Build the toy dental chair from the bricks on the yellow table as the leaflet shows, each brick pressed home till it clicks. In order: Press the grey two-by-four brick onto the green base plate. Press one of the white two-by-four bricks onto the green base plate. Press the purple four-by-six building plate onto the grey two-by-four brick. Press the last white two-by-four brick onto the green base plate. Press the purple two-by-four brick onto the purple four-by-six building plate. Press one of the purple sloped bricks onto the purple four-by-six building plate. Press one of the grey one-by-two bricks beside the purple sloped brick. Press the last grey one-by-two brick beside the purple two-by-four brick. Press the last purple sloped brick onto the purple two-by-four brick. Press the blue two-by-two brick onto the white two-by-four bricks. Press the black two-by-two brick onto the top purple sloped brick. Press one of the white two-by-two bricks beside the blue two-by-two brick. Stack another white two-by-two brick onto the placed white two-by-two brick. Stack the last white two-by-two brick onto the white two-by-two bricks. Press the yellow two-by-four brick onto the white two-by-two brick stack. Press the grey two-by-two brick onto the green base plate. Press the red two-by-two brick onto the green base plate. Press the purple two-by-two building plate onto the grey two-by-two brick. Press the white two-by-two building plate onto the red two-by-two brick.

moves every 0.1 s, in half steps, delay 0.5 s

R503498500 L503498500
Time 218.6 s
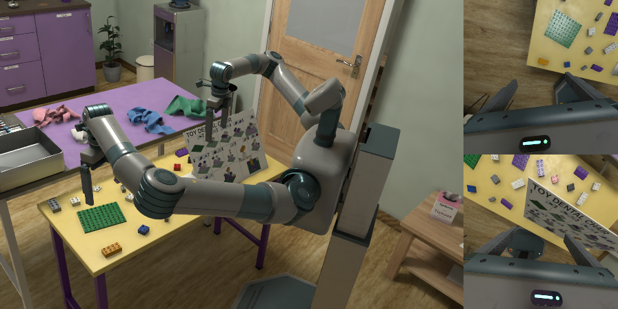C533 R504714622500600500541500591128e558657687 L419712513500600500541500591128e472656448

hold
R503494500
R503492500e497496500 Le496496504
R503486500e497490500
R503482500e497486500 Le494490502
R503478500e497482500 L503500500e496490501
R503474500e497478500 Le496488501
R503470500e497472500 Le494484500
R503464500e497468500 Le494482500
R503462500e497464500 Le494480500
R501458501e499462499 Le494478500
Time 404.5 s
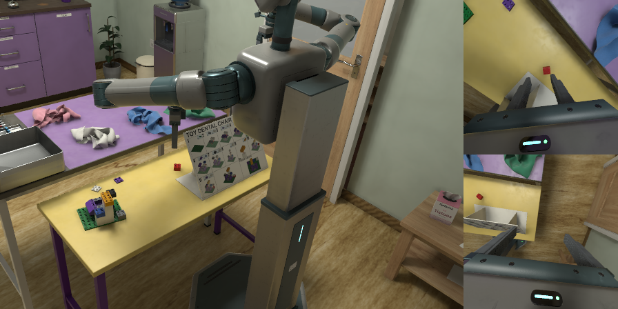C533 R557670725500600500572500569128e640619720 L459747649500600499491501600053e409660583

L507542493
hold
hold
hold
hold
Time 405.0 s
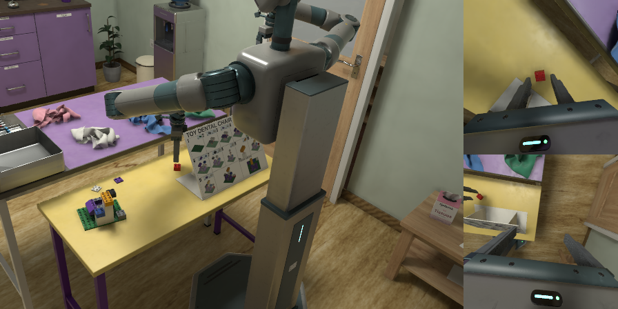C533 R557670725500600500572500569128e640619720 L461770654500600499493501600053e417673588

hold
hold
L499498496
hold
hold
hold
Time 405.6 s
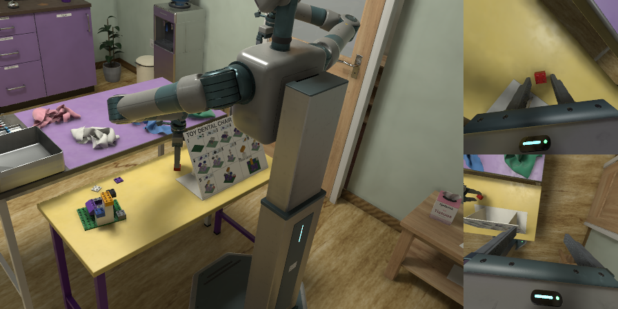C533 R557670725500600500572500569128e640619720 L462775654500600500493500600053e418676588

L502512496
L502524496
L502530496
L501528499
hold
L501508499
hold
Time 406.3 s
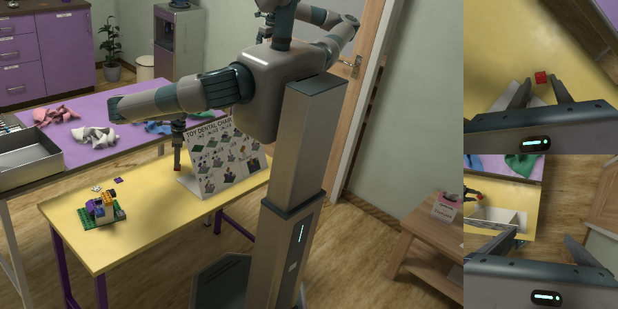C533 R557670725500600500572500569128e640619720 L462776653500600499493501600053e418676588

hold
hold
L500498497500500500460
L499498499500500500460
L499498499500500500465
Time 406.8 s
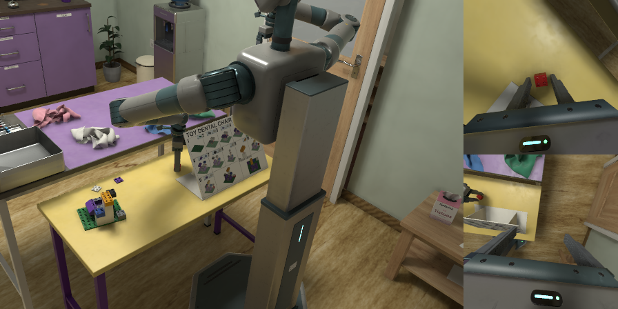C533 R557670725500600500572500569128e640619720 L462781653500600499493501600053e420679588

hold
L500496497
L500486497
L499470499
L493446501e483466502
L489422502e474452501
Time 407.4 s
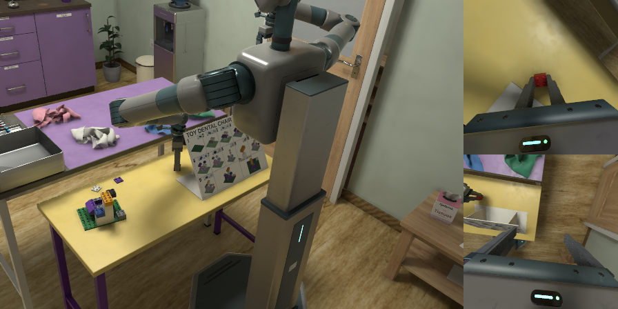C533 R557670725500600500572500569128e640619720 L462781653500600499493501600031e420680588

L489398497500498500500e468440497
L494388487e465438491
L493394474500498500500e464442481
L485414459500496500500e465452467
L467440436499492499500e460462440
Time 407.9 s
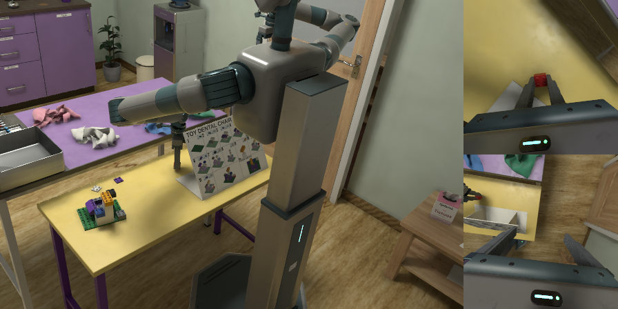C533 R557670725500600500572500569128e640619720 L462777653500600500494500600031e419677587

L449460412499490499500e456470411
L433472394499488499500e454472388
L426476384500486500500e458470374
L423476381500486500500e464470366
L423476381500486500500e471466365
